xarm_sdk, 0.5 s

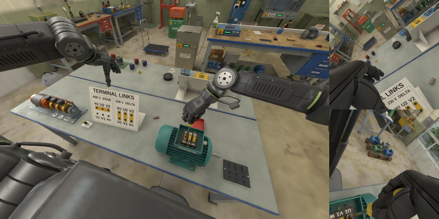R 421 1 409, 5 -1 -100, -64 77 -4, 21, tips 14 22 104, 17 53 105, 2 59 105, -10 50 102, -23 53 91. L 443 370 527, 0 0 -100, -98 -21 0, 81, tips 13 10 103, 18 -89 104, 3 -90 105, -11 -90 102, -24 -88 86. Base. Camera 127 27 802, 61 21 -77, 33 -94 0
right.set_servo_cartesian([421.2, 0.5, 408.7, -177.5, 1.7, -139.9])
right.set_gripper_position(225)
right.move_thumb(13.7, 22.2, 104.5)
right.move_index(17.4, 53.2, 105.0)
right.move_middle(2.5, 59.1, 104.9)
right.move_ring(-9.9, 50.3, 101.5)
right.move_little(-23.2, 53.1, 91.4)
left.set_servo_cartesian([443.4, 369.9, 527.5, 179.9, 0.0, -77.9])
left.set_gripper_position(850)
left.move_thumb(12.6, 10.4, 103.3)
left.move_index(17.7, -89.0, 104.3)
left.move_middle(3.4, -89.5, 105.3)
left.move_ring(-10.5, -90.1, 102.1)
left.move_little(-23.7, -87.9, 85.7)
base.move(0.0, 0.0, 0.0)

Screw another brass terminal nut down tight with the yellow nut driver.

right.set_servo_cartesian([420.7, 3.9, 398.4, -177.4, 1.5, -173.4])
right.set_gripper_position(66)
right.move_thumb(12.9, 49.4, 93.5)
right.move_index(16.6, 37.4, 99.0)
right.move_middle(3.6, 48.1, 100.9)
right.move_ring(-9.9, 48.0, 100.9)
right.move_little(-23.3, 52.5, 91.4)
left.set_servo_cartesian([443.0, 370.3, 527.5, 179.9, 0.0, -77.9])
base.move(-0.1, 0.0, 0.0)
